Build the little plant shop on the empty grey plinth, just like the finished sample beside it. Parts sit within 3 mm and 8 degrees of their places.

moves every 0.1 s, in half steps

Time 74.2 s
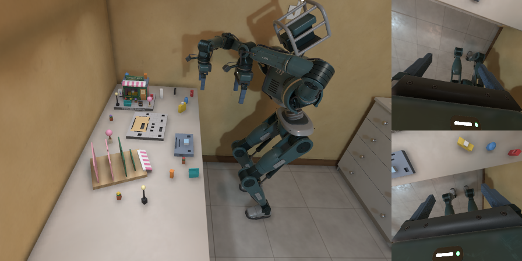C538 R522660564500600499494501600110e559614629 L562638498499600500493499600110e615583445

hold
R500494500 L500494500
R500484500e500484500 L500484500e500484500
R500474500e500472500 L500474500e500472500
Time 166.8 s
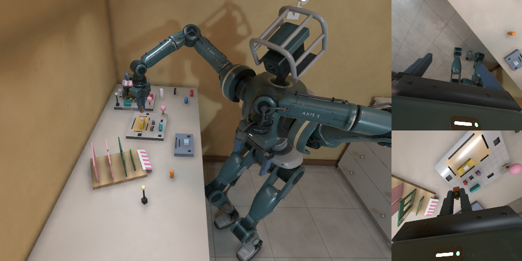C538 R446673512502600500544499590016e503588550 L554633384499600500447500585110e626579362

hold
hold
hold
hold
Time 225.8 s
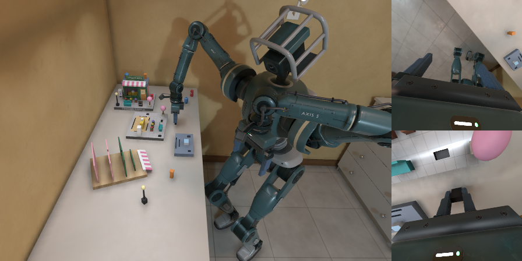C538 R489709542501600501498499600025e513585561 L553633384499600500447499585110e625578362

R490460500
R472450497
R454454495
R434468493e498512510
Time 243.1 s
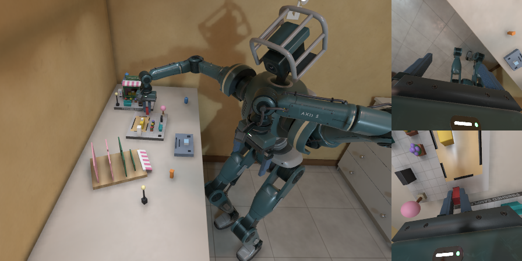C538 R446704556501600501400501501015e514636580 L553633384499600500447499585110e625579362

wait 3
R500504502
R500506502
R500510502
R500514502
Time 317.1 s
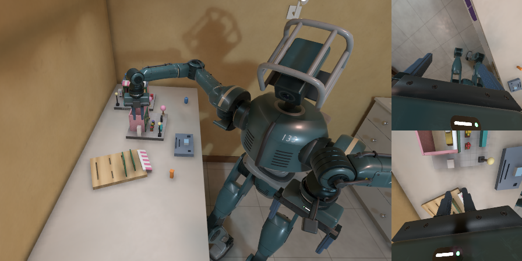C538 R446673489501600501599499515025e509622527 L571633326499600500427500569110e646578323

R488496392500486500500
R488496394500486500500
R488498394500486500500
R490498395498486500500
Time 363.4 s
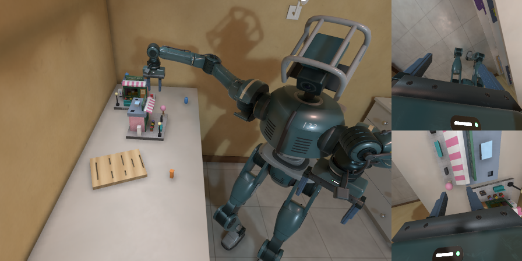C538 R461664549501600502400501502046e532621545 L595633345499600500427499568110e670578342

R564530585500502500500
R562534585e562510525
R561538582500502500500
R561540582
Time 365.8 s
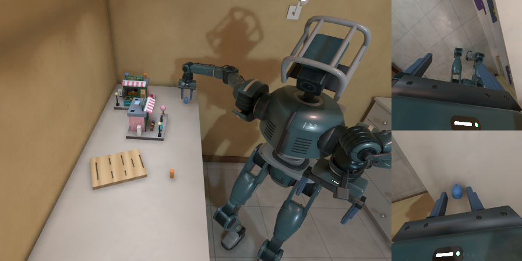C538 R504705602501600502400501506046e560637554 L595633345499600500427499568110e670579342

R498528500
R498522500500500498500
R500514500
hold
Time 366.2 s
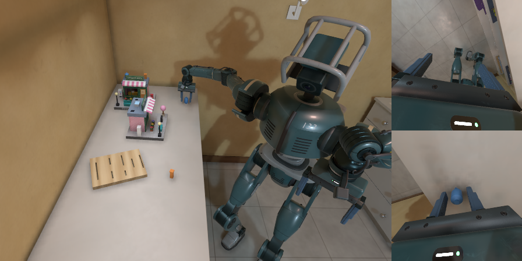C538 R504709602502600502400502506046e559640553 L595633345499600500427499568110e670579342

hold
R500500500500500500474
hold
hold
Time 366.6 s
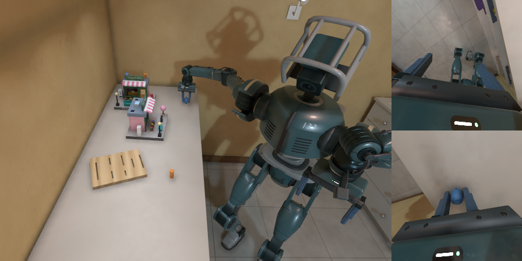C538 R504709602502600502400502506031e559640553 L595633345499600500427499568110e670579342

hold
hold
hold
R500500500500500500495
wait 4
R499474498
R494448490500502500500
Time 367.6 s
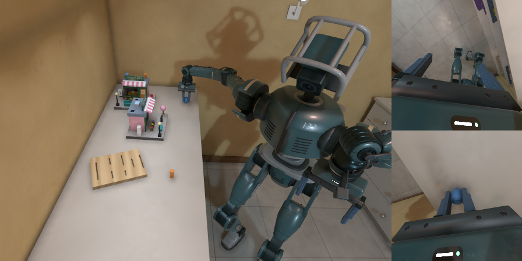C538 R504708602502600502400502506025e559639553 L595633345499600500427500568110e670579342

R481430475500506500500
R467424457498510500500
R456428444498512500500
R449434437498514500500
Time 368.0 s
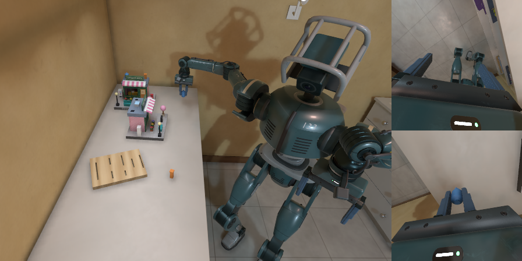C538 R498692594502600502401502513025e560631554 L595633345499600500427500568110e670579342

R444442431500516500500
R443448429500518500500
R442452425498518501500
R442454425498518501500
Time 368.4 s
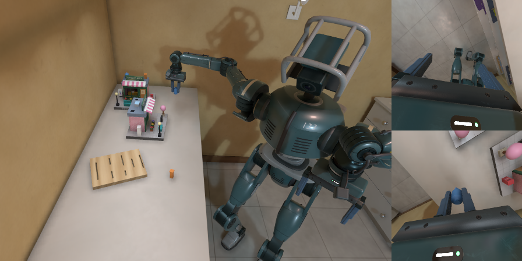C538 R487681581502600502403501524025e555626553 L595633345499600500427500568110e670579342

R442456425500518500500
R440458424500518500500
R438460424500518500500
R438462424498520500500
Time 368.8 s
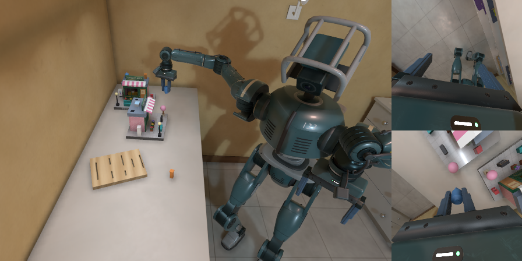C538 R472671563501600502408501538025e545623551 L595633345499600500427500568110e670579342

R438464424498520500500
R438466424500518500500
R438466422500518500500
R436468421500520500500
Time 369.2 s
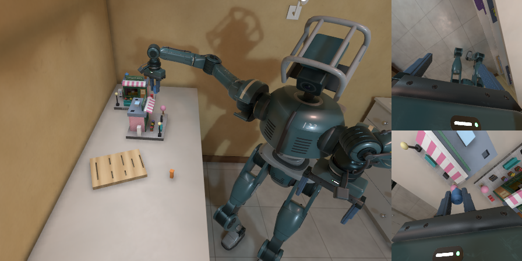C538 R458663546502600501414501551025e531622545 L595633345499600500427500568110e670579342

R436474421500520500500
R434478421500518500500
R435484419500518500500
R436492421501518502500
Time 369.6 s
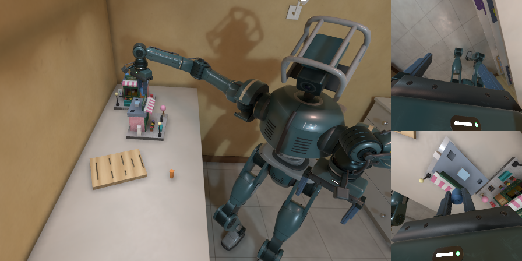C538 R446659531502600501421501562025e515625533 L595633345499600500427500568110e670579342

R444508431501516502500
R456524444500514500500
R471546464500510500500
R486560482
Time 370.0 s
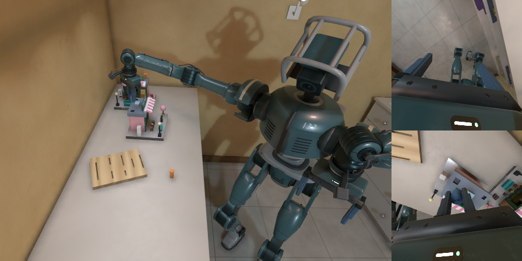C538 R435662517502600501429501570025e505628523 L595633345499600500427499568110e670579342

R495556495
R498540500
R500522500
hold
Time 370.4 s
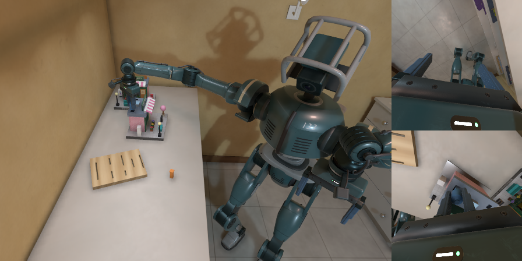C538 R434673516501600502429500571025e506629524 L595633345499600500427499568110e670579342

hold
hold
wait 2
R500504500
R498508500
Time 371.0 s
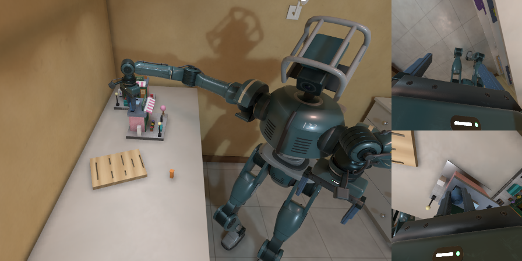C538 R434674516501600502429500571025e507629524 L595633345499600500427499568110e670579342

R500508500
R500508500
hold
R498504500
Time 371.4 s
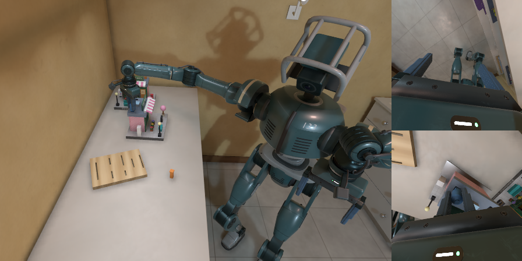C538 R434675516501600502429500571025e507629524 L595633345499600500427499568110e670579342

R499502498
R500502498
hold
R502500500
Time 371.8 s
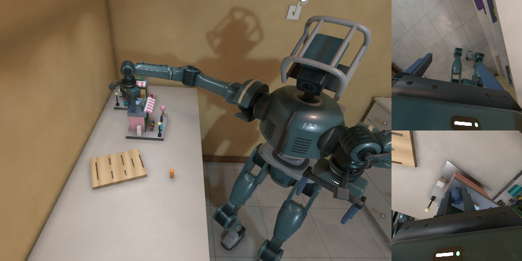C538 R434675516501600502429500571025e507629524 L595633345499600500427499568110e670579342

R501500502
hold
hold
R498502501
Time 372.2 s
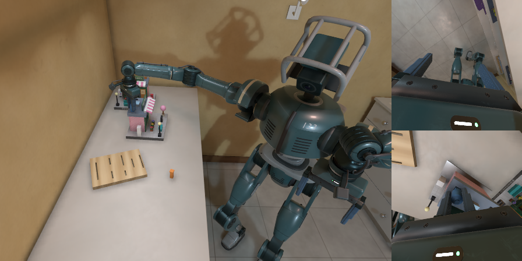C538 R434675516501600502429500571025e507629525 L595633345499600500427499568110e670579342

R498502500
hold
R500504498
R500504500
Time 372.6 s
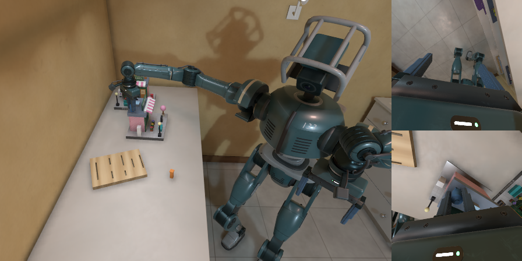C538 R434676516501600502429500571025e507629524 L595633345499600500427499568110e670579342

R500506500
R500508500
R500510500
R500508500
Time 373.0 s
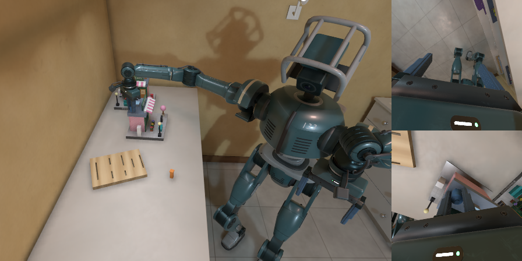C538 R433678516501600502429500571025e507629525 L595633345499600500427499568110e670579342

hold
hold
hold
R500500500500500498514
R500498500
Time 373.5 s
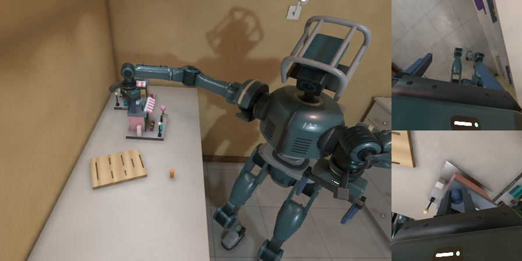C538 R434678516501600502429500571025e507630524 L595633345499600500427499568110e670579342

hold
hold
hold
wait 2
R502474500
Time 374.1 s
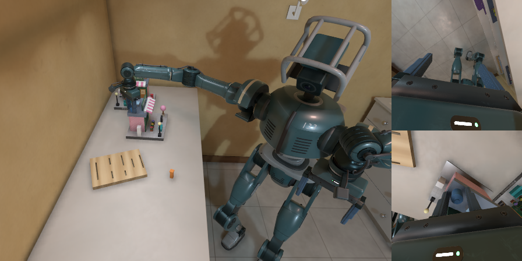C538 R433678516502600502429500571039e506630524 L595633345499600500427499568110e670579342

R502450499
R510440486500498502500
R521446470500496500500
R538460451500492500500
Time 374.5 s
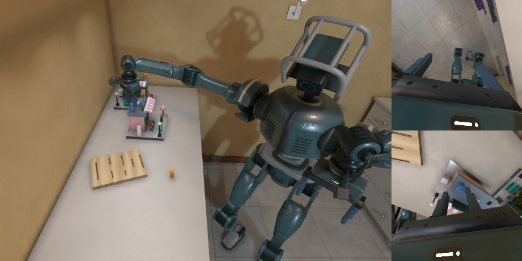C538 R435668514502600502429500570039e507628524 L595633345499600500427499568110e670579342

R553478432498488500500
R562498420499486498500
R563512416499486498500
R565524415499486498500
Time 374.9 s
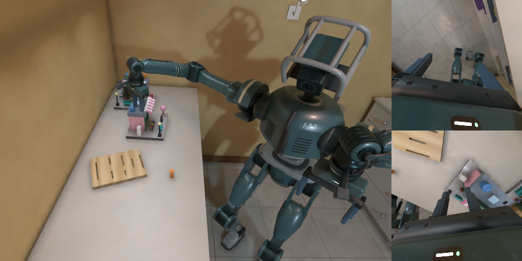C538 R447665497501600502422500563039e511626530 L595633345499600500427500568110e670579342

R565528415498486500500
R563530416498486500500
R563534416499486498500
R563536416499486498500
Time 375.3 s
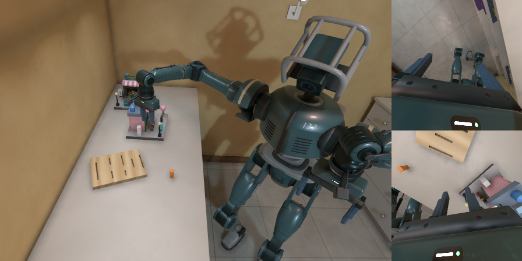C538 R461671479501600502416500554039e512625531 L595633345499600500427500568110e670579342

R561536418499486498500
R560538420500486500500
R560540422500486500500
R560540422499486498500
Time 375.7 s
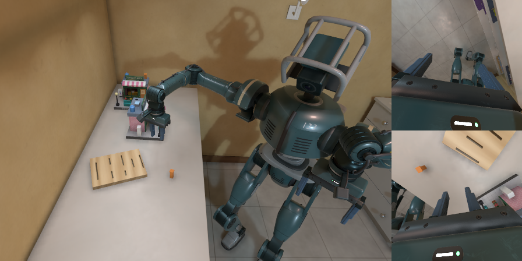C538 R473679462501600502411500545039e508629526 L595633345499600500427500568110e670579342

R560542422499486498500e468524460
R557546425500488500500e469522458
R554550427500488500500
R548552435498488500500
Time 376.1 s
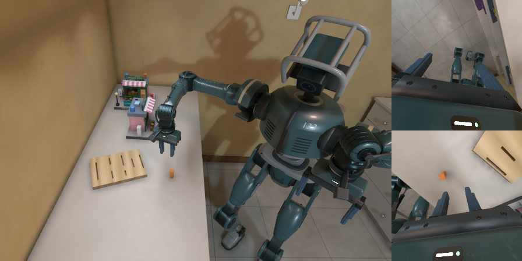C538 R485689445501600502407500536039e502634517 L595633345499600500427499568110e670579342

R541552448498490500500
R524546467
R513536480500498500500
R506520493
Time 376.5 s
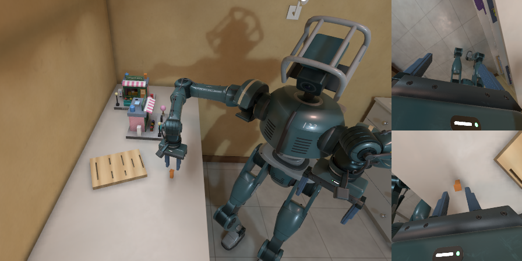C538 R491699437501600501405501532039e499639510 L595633345499600500427499568110e670579342

hold
hold
hold
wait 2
R494510499500504500500
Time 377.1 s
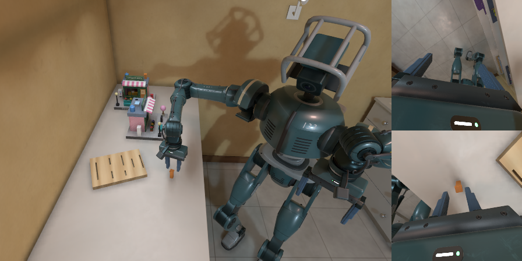C538 R492700437501600501405501532039e499640510 L595633345499600500427499568110e670579342

R493520496500508500500
R495530497
R498534500
R500528500
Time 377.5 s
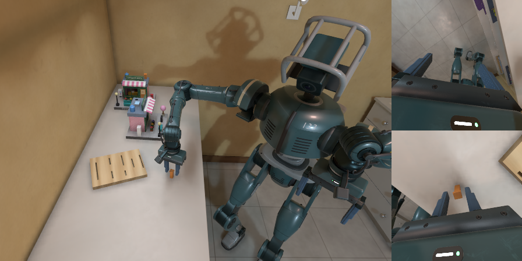C538 R491706437501600501406501535039e499641509 L595633345499600500427499568110e670579342

R500518500
R498508500
R500504500
hold
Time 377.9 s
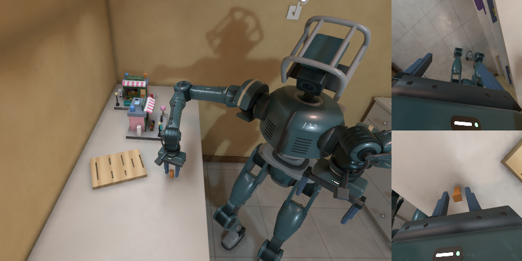C538 R491708436501600501406501535039e499642509 L595633345499600500427499568110e670579342

R500500500500500500471
hold
hold
hold
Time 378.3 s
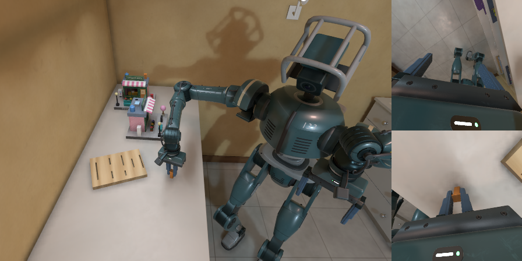C538 R491708436501600501406501535017e499642509 L595633345499600500427499568110e670579342

hold
hold
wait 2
R502486500
R502474500
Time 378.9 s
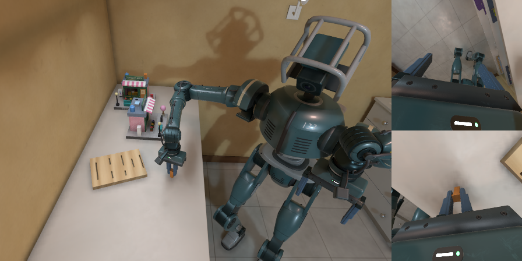C538 R491706436501600501406501535017e499642509 L595633345499600500427499568110e670579342

R500472500
R498478501
R500486500
hold
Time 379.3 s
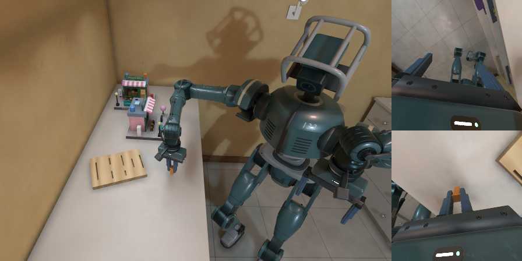C538 R491702437501600501406501535017e499641510 L595633345499600500427499568110e670579342

R500500500
hold
B501499500
B506495500
B514487500
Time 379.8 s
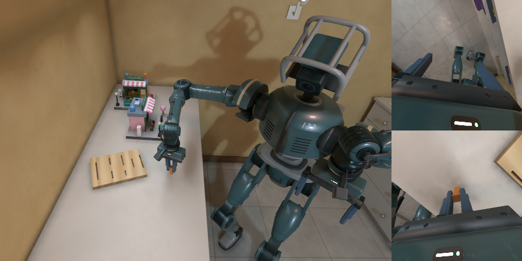C538 R489702436501600501406500535017e498641510 L593633345499600500427499568110e669579342

B521479500
R498502500500500500500 B523476500
B520480500
B512488500
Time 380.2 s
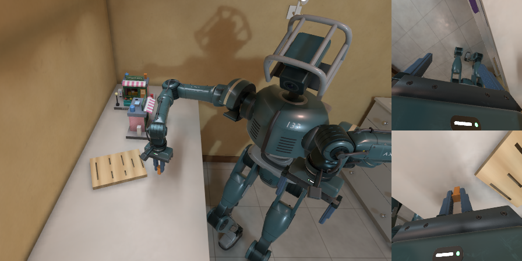C538 R476702436501600501406500535017e485641509 L580633344499600500427500568110e656579342

hold
R502498500
hold
hold
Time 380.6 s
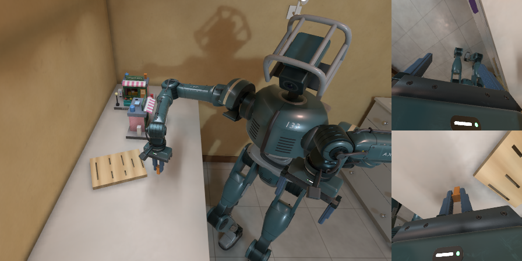C538 R476702436501600501406500535017e484641509 L580633344499600500427499568110e655579341

hold
hold
hold
R499474506
R494448517500498500500
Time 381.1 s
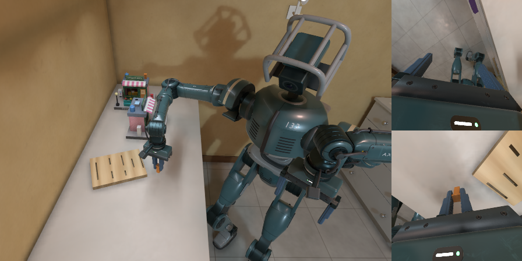C538 R475698437501600501406500535017e484640510 L580633344499600500427499568110e655579341

R485432538500496500500
R476430558500494500500
R470432573500494500500
R468440583500492500500
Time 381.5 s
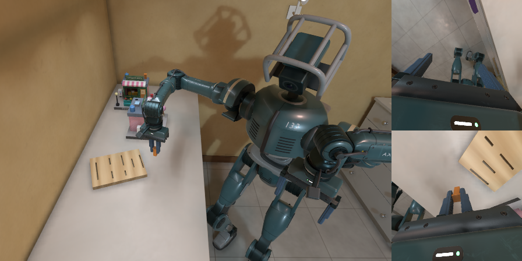C538 R470684450501600501405500531017e489632520 L580633344499600500427499568110e655579341

R465448588500492500500
R462454590500492500500
R462456590502492500500
R464460592502492500500
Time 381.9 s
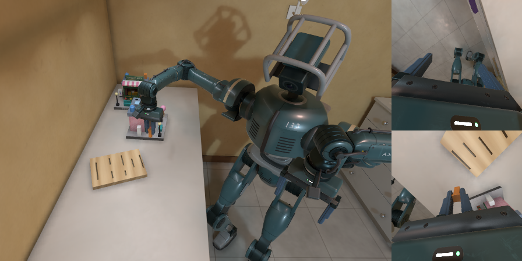C538 R463674470501600501403500525017e499625532 L580633344499600500427499568110e655579341

R463462594500492500500
R461464594500490500500e543486535
R461466594500490500500
R461468596502492500500
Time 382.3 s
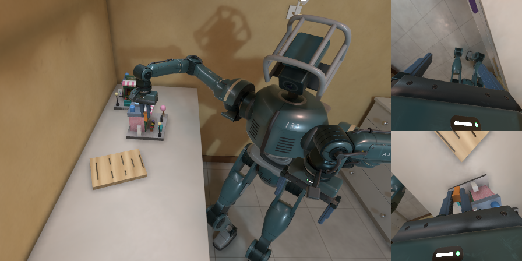C538 R455666490501600501402501518017e508621539 L580633344499600500427499568110e655579341

R461470596502492500500
R461472596502490500500
R461474598501490502500
R461474598501490502500
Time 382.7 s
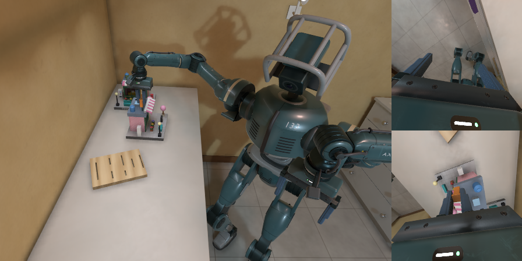C538 R447660511501600501401501512017e512618542 L580633344499600500427499568110e655579341

R461478598502490500500
R461484598502490500500
R458490599502490500500
R459498597502492500500
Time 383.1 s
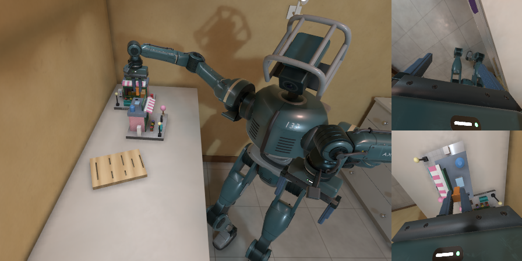C538 R439656533502600501400502505017e511618541 L580633344499600500427499568110e655579341

R464514584502492500500
R472530567501494502500
R481548545501496502500
R488560524
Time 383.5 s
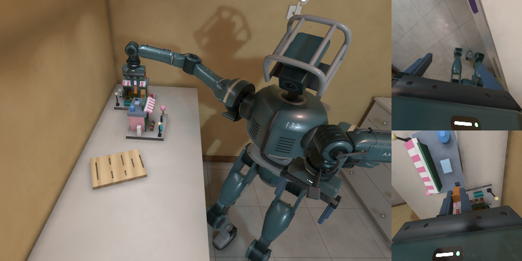C538 R434664545501600502400501501017e507620538 L580633344499600500427499568110e655579341

R494556507
R498544500
R500522500
R500506500
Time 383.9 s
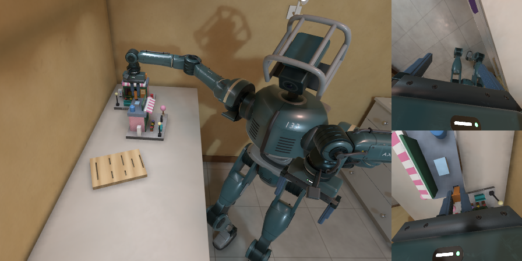C538 R433671546501600502400501501017e507620539 L580633344499600500427499568110e655579341

hold
hold
R500500500
hold
hold
R502500500
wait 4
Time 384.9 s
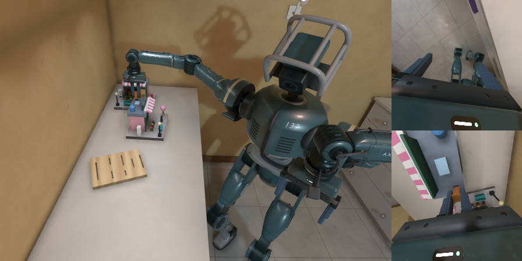C538 R434671546501600502400501501017e508620539 L580633344499600500427499568110e655579341

R500504498500498498500
R500506498
R500508500
R500506500
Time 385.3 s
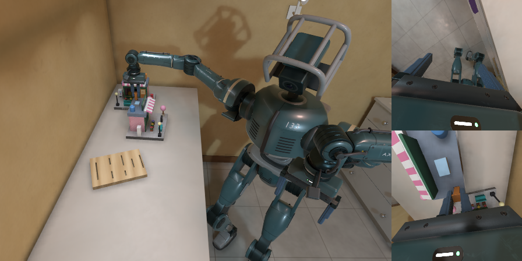C538 R434673546502600502400502500017e507621539 L580633344499600500427499568110e655579341

R500504500
hold
R500504498
hold
hold
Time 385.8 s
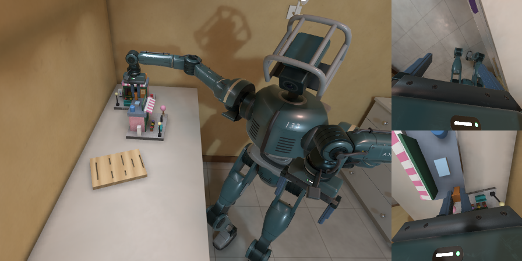C538 R434673546502600502400502500017e508620539 L580633344499600500427499568110e655579341

R500504500
hold
R500506502
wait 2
R498506500
hold
R500510500
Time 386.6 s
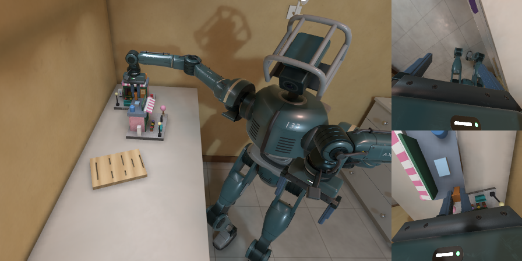C538 R434673546502600502400502500017e507621539 L580633344499600500427499568110e655579341

R502512500
R500516500
R500520500
R498502501500500500500
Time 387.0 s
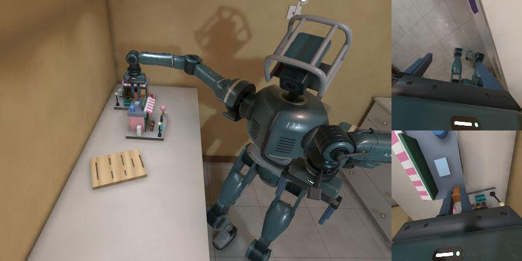C538 R434673546501600502400501500017e508620539 L580633344499600500427499568110e655579341

R498502500500500498500
hold
hold
hold
